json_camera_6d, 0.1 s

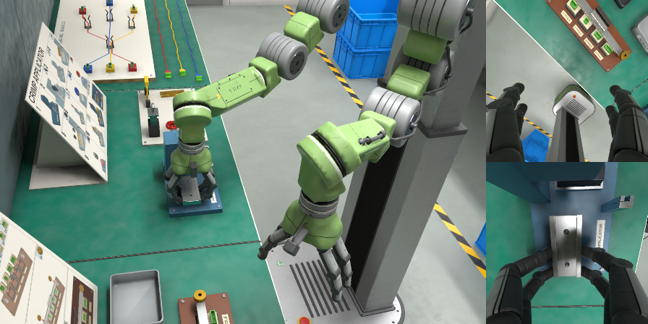R -130 78 1233, -8 75 66, 98 -7 20, 37, tips 18 -27 146, 18 27 146, -18 27 145, -18 -27 146. L 107 185 877, -6 78 63, -82 -40 41, 126, tips 18 74 147, 18 -74 147, -18 -74 147, -18 74 147. Base. Camera 1681, 7 -78 -62
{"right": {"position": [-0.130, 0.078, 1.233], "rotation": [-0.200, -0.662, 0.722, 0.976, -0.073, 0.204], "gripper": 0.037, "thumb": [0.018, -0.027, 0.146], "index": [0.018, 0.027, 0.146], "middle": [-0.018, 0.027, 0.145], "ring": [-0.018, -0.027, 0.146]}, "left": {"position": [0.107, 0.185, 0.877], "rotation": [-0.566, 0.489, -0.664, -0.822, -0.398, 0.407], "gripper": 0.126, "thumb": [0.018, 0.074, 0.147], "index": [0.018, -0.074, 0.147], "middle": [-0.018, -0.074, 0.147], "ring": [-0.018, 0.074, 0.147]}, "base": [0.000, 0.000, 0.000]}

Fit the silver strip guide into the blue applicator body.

{"right": {"position": [-0.130, 0.082, 1.236], "rotation": [-0.199, -0.662, 0.723, 0.977, -0.072, 0.202], "gripper": 0.023, "thumb": [0.018, 0.000, 0.135], "index": [0.018, -0.011, 0.128], "middle": [-0.018, -0.010, 0.129], "ring": [-0.018, 0.010, 0.129]}, "left": {"position": [0.107, 0.185, 0.876], "rotation": [-0.566, 0.489, -0.664, -0.822, -0.397, 0.408], "gripper": 0.126, "thumb": [0.018, 0.074, 0.147], "index": [0.018, -0.074, 0.147], "middle": [-0.018, -0.074, 0.147], "ring": [-0.018, 0.074, 0.147]}, "base": [0.000, 0.000, 0.000]}
